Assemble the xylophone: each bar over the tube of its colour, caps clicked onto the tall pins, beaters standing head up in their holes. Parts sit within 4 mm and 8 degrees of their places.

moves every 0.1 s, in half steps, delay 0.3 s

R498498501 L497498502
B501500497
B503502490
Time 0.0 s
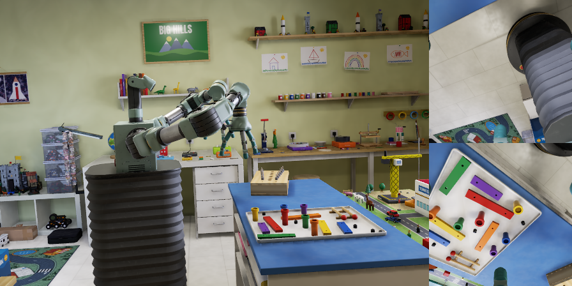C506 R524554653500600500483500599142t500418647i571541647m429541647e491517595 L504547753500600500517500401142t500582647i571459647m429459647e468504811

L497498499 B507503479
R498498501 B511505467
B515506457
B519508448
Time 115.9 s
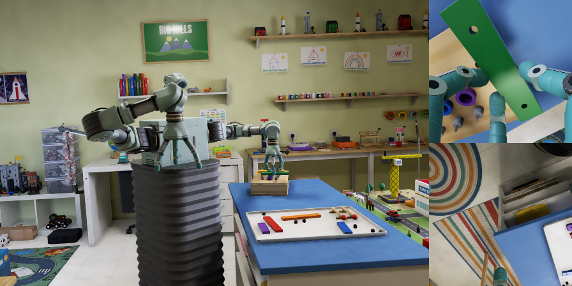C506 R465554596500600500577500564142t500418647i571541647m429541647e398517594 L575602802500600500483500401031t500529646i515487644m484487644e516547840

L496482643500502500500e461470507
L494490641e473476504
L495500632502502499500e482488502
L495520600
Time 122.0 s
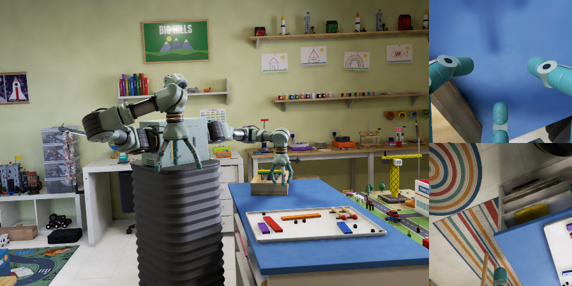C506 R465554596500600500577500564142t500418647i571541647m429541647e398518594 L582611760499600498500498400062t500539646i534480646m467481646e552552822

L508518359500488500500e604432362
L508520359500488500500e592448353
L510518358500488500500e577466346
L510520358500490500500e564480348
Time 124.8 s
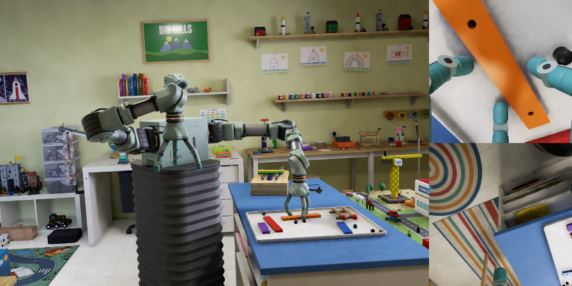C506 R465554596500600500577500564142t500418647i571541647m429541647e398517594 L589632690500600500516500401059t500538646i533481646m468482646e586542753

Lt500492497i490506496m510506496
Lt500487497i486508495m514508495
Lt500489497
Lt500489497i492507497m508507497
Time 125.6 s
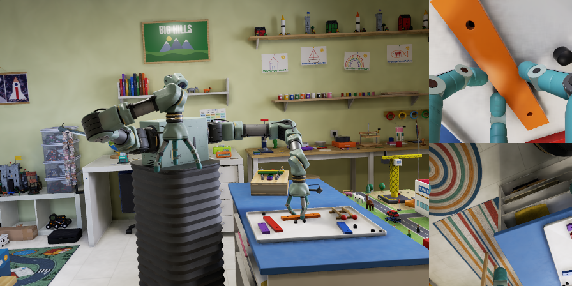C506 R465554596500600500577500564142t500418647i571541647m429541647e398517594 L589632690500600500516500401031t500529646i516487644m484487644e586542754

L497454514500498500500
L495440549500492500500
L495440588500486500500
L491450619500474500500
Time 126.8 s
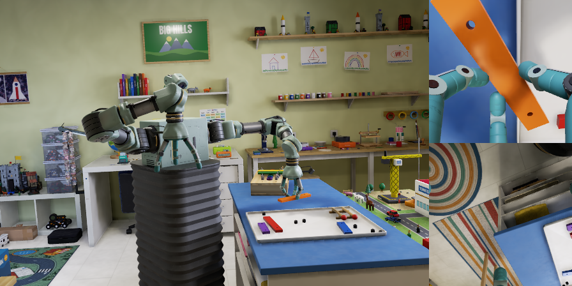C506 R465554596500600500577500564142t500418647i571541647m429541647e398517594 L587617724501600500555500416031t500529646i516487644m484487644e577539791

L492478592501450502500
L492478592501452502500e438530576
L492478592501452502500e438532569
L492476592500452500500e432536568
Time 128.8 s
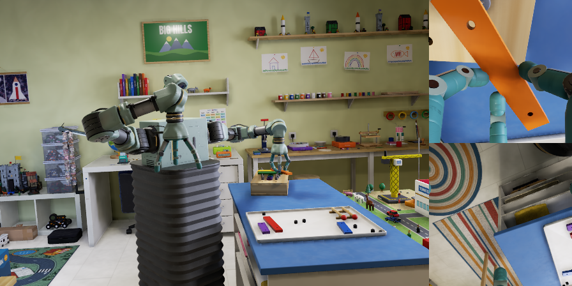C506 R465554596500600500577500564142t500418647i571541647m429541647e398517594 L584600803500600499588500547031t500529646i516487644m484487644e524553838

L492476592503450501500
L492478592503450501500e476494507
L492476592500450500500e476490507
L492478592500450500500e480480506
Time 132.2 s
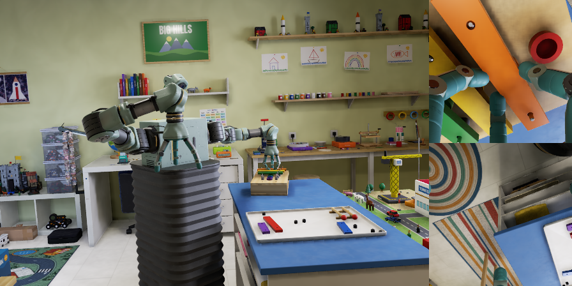C506 R465554596500600500577500564142t500418647i571541647m429541647e399518594 L581611865500600505520495598031t500529646i516487644m484487644e514554840

Lt500497499i504501501m496501501
Lt500503500i512497502m488497502
Lt500505500i514496503m486496503
Lt500505500i514496502m486496502
Li507497501m493497501
Lt500501500i502499500m498499500
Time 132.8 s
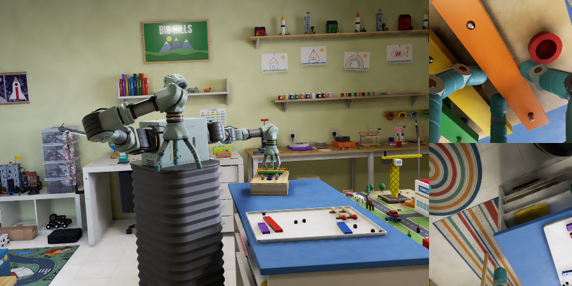C506 R465554596500600500577500564142t500418647i571541647m429541647e399518594 L581611865500600505520495598043t500532646i524485646m476485645e514554840

hold
L498490501
L498478501
L498460501
L497442499
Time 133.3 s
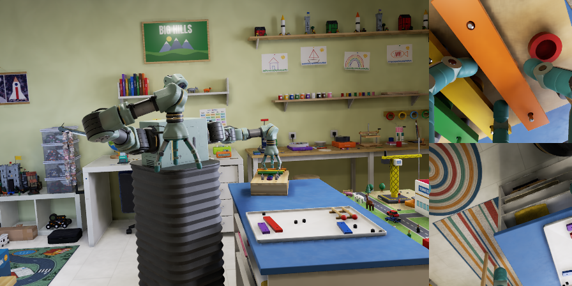C506 R465554596500600500577500564142t500418647i571541647m429541647e399518594 L581611865500600505520495598054t500535646i531483646m470483646e514554840

L497436499
L497442499
L497460499
hold
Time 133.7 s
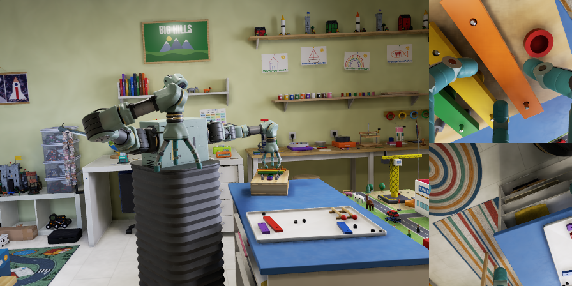C506 R465554596500600500577500564142t500418647i571541647m429541647e399518594 L581603865500600505520495598054t500535646i531483646m470483646e514548841

hold
hold
hold
B503498500
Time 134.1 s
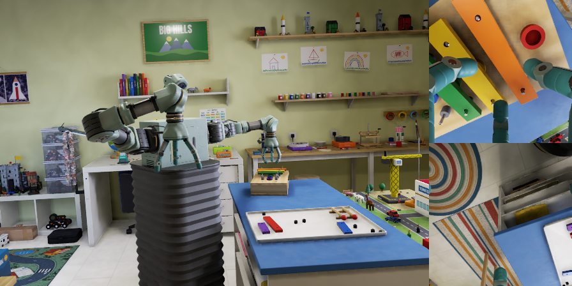C506 R465554596500600500577500564142t500418647i571541647m429541647e399518594 L581598865500600505520495598054t500535646i531483646m470483646e514545841

B513490500
B526480500
B538472501
B543468501
B543468500
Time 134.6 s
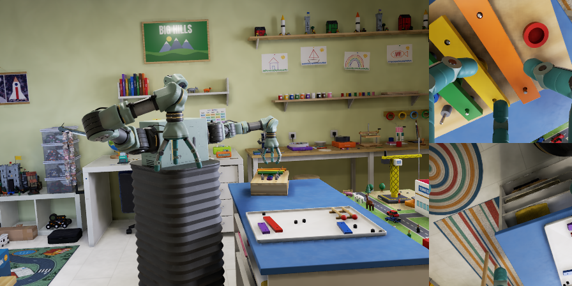C506 R465553592500600499577501564142t500418647i571541647m429541647e399518588 L581600861501600504520496598054t500535646i531483646m470483646e514545835

B536473500
B523483500
hold
hold
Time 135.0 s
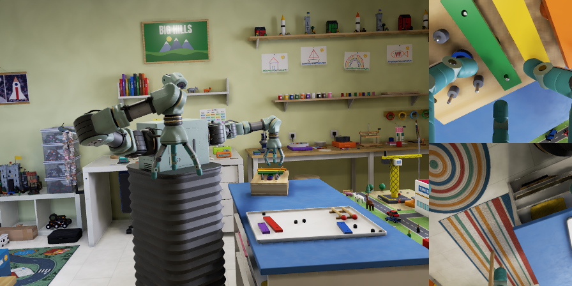C506 R467556566500600501577499564142t500418647i571541647m429541647e400518567 L583597836500600506520494598054t500535646i530483646m470483646e516545814

hold
hold
hold
hold
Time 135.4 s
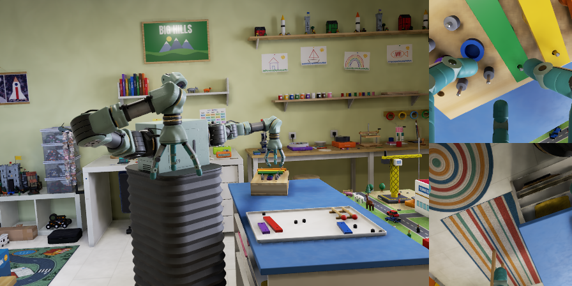C506 R467553568500600500576500565142t500418647i571541647m429541647e400517565 L582599837501600504519496598054t500535646i530483646m470483646e515545812

hold
hold
hold
hold
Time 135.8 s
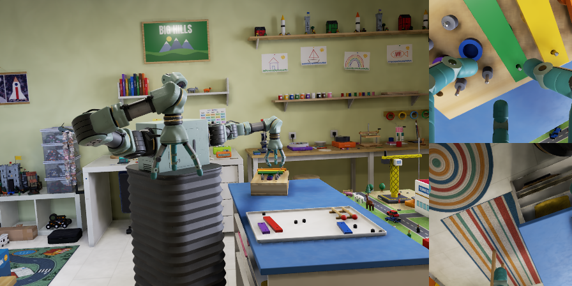C506 R467555565500600501577500564142t500418647i571541647m429541647e400518565 L583598835500600505520495598054t500535646i530483646m470483646e516545812

hold
hold
L501498477t500502500i502499500m498499500
L507502454500502500500t500504500i503498500m496498500
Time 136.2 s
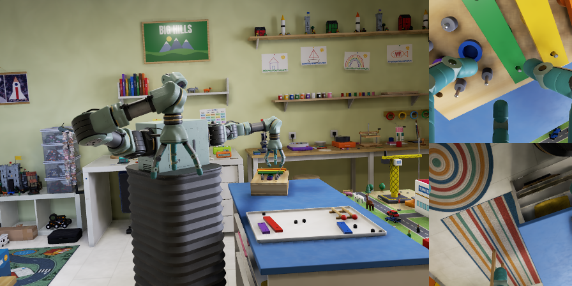C506 R467554567500600500576500564142t500418647i571541647m429541647e400518565 L583599836500600505519495598054t500535646i530483646m470483646e516545812

L513508419500506500500i503498500
L519512393500510500500
L523512373500516500500e514524495
L526512364497522499500e526528492
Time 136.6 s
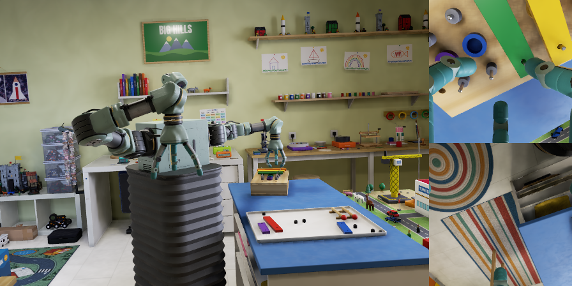C506 R467554566500600500576500564142t500418647i571541647m429541647e400518565 L585600827500600505521495598061t500538646i533481647m466481646e515546812

L528512363497528499500
L528514363497532499500
L526514364498534501500
L526514364498534501500e557514481
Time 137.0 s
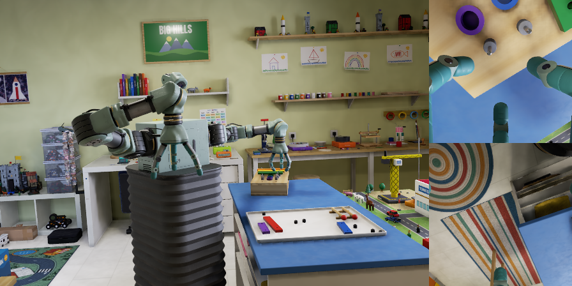C506 R467554566500600500576500564142t500418647i571541647m429541647e400518565 L589602805501600504534495594062t500539646i534481647m466481646e518550811

L525514362498534501500e564518476
L525514362497534499500
L526512364497534499500
L526512364497534499500
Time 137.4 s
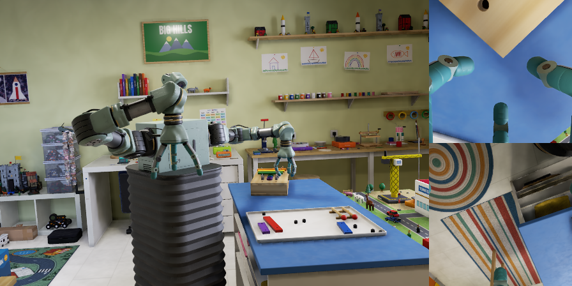C506 R467554566500600500576500564142t500418647i571541647m429541647e400517565 L593605785501600504549496587062t500539646i534481647m466481646e527552808

L526512364498536501500
L526514364498536501500e592496447
L528514363498536501500e593490442
L526512364497534499500e593484434
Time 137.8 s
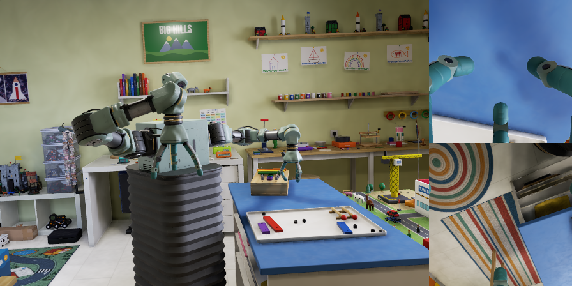C506 R467554566500600500576500564142t500418647i571541647m429541647e400518565 L598608762502600503566497575062t500539646i534481647m466481646e540553802

L526512364497534499500e595474426
L526512364498534501500
L526512364498534501500
L526512364498534501500
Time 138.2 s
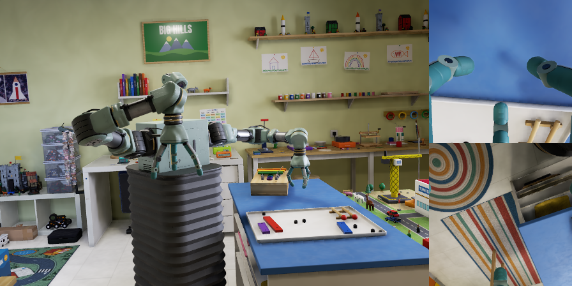C506 R467554566500600500576500564142t500418647i571541647m429541647e400517565 L603610739502600502580498560062t500539646i534481647m466481646e556550791

L526512364497534499500
L526514364497534499500
L526514364497534499500
L526514364498534501500
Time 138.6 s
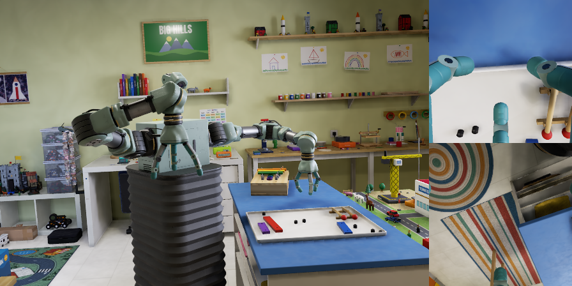C506 R467554566500600500576500564142t500418647i571541647m429541647e400518565 L607613716501600501590499544062t500539646i534481647m466481646e571541775

L525512362498536501500
L525512362498536501500
L525512362499534498500
L526514364499534498500
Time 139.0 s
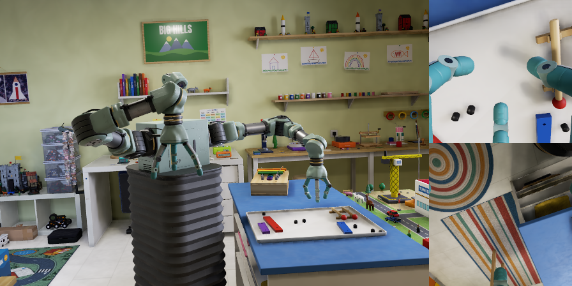C506 R467554566500600500576500564142t500418647i571541647m429541647e400517565 L612616693500600501597499525062t500539646i534481647m466481646e582536753

L526514364499530498500
L526514364498526501500
L526516367498520501500
L525518372498514501500
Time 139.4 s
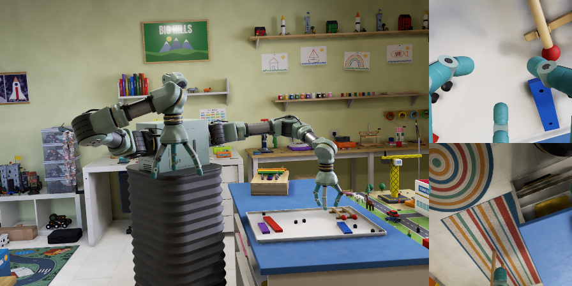C506 R467554566500600500576500564142t500418647i571541647m429541647e400517565 L617619670500600501600500505062t500539646i534481647m466481646e587536730

L518524401499508498500
L511528434499504498500
L504522471
hold
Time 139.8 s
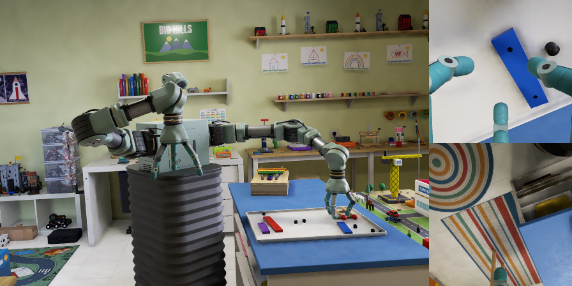C506 R467554566500600500576500564142t500418647i571541647m429541647e400517565 L621622648499600500600501496062t500539646i534481647m466481646e586540705

hold
hold
hold
R498498501
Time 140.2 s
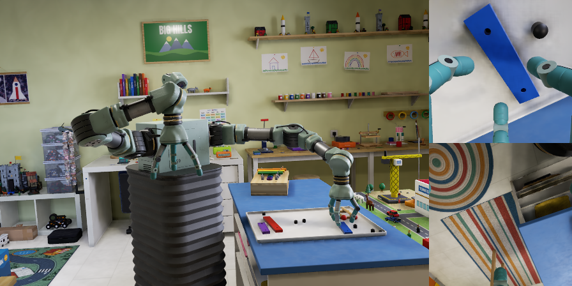C506 R467554566500600500576500564142t500418647i571541647m429541647e400517565 L622625644500600500600500495062t500539646i534481647m466481646e585543700

hold
hold
L498496504
hold
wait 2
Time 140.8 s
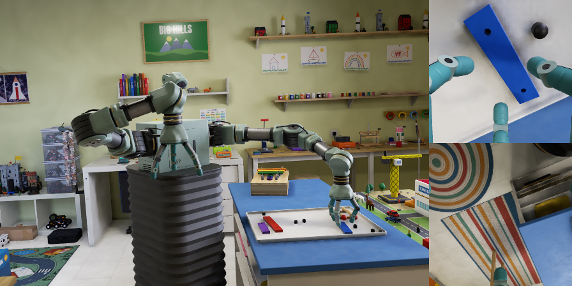C506 R467554566500600500576500564142t500418647i571541647m429541647e400517565 L622626644500600500600500495062t500539646i534481647m466481646e585543701

L499512503
L499528503
L498538504
L498534501
L497520502
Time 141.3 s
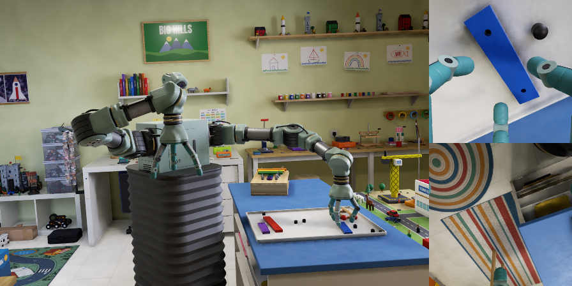C506 R467554566500600500576500564142t500418647i571541647m429541647e400517565 L622626644500600500600500495062t500539646i534481647m466481646e585544700

hold
hold
Lt500496500i496502500m503501500
Lt500488500i490506500m510505500
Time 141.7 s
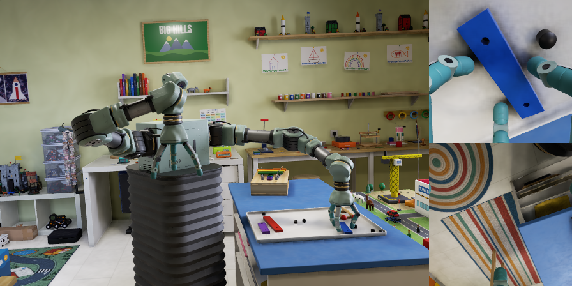C506 R467554566500600500576500564142t500418647i571541647m429541647e400517565 L622632645500600500600500495062t500539646i534481647m466481646e584547699

Li490506500
Lt500499500i499501500m501500500
Lt500496499i494503498m506503499
Lt500492497i490506496m510506496
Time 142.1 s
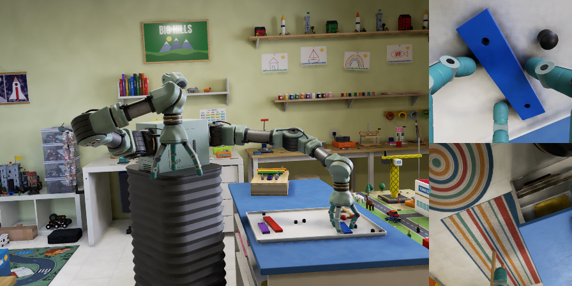C506 R467554566500600500576500564142t500418647i571541647m429541647e400517565 L622632645500600500600500495050t500532647i528484647m471483646e584547699

Lt500488496i485509494m515509494
Li489508496m510508496
Lt500487496i493508497
Li498508499m501506500
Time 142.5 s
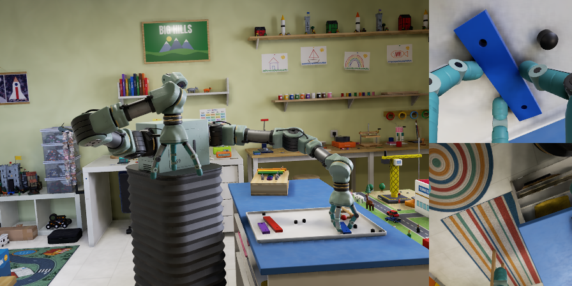C506 R467554566500600500576500564142t500418647i571541647m429541647e400517565 L622632645500600500600500495038t500529646i521486645m478486645e584547699

Lt500488496m500507499
Li499509498
hold
L498490501t500489496i501510498m499508499
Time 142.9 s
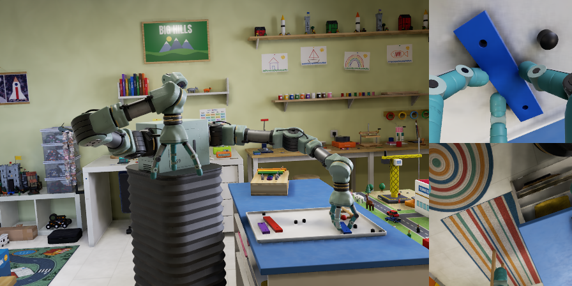C506 R467554566500600500576500564142t500418647i571541647m429541647e400517565 L622632645500600500600500495032t500529646i516487644m483487644e584547699

L498478501
L498460501
L497440502
L497434502t500487495i501509498m498508499
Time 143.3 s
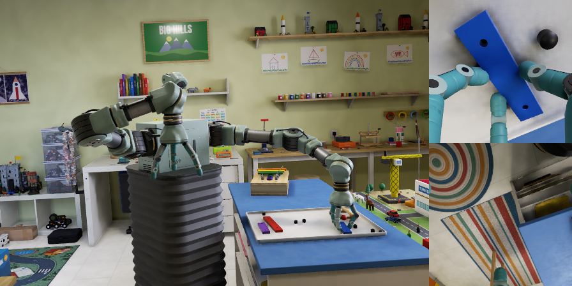C506 R467554566500600500576500564142t500418647i571541647m429541647e400517565 L622631644500600500600500495032t500530646i517488644m482488644e584547700

L497442502
L498460504
hold
Lt500486495i502509499m497508499
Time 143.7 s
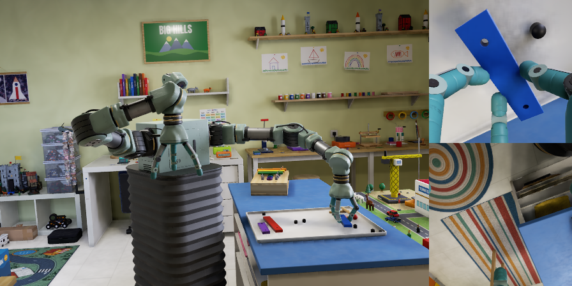C506 R467554566500600500576500564142t500418647i571541647m429541647e400517565 L622622644500600500600500495032t500530646i517489644m482488644e585541702

hold
hold
B497502500
B489509500
L497496502 B477518501
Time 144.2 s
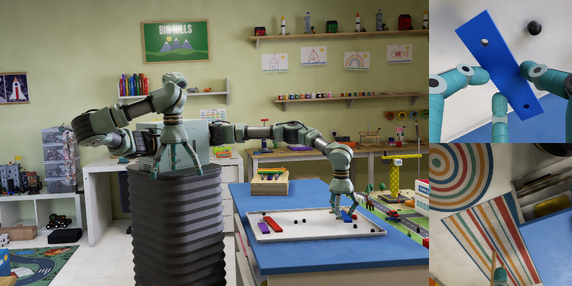C506 R467554566500600500576500564142t500418647i571541647m429541647e400517565 L622620645500600500600500495032t500530646i517489644m482489644e585540702

B465527501
B457534501
B452539501
B451539501
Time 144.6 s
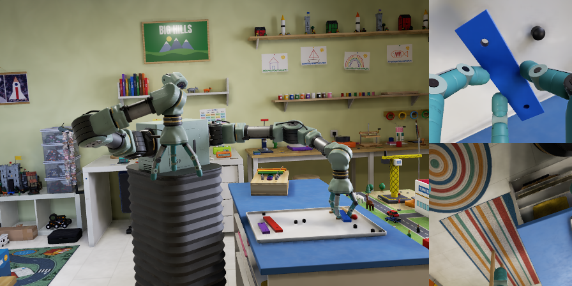C506 R467555572500600501576499564142t500418647i571541647m429541647e399517575 L622620650500600501600500495032t500530646i517489644m482489644e585539713

B454536501
B462530501
B471523501
B483513501
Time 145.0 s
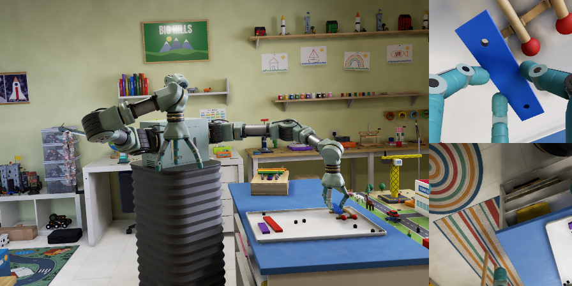C506 R466554600500600500576500565142t500418647i571541647m429541647e399517600 L621619678500600500600500495032t500530646i517489644m482489644e584540738

hold
hold
hold
hold
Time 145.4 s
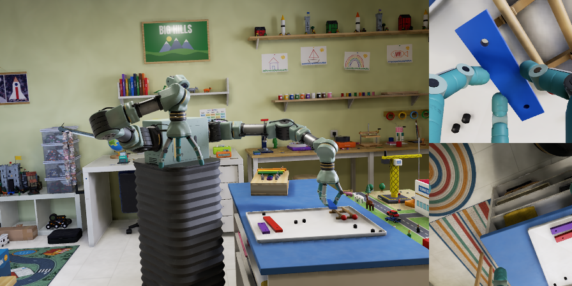C506 R466554613500600500576500565142t500418647i571541647m429541647e399518610 L621620692500600500600500495032t500530646i517489644m482489644e583540747

hold
hold
hold
hold
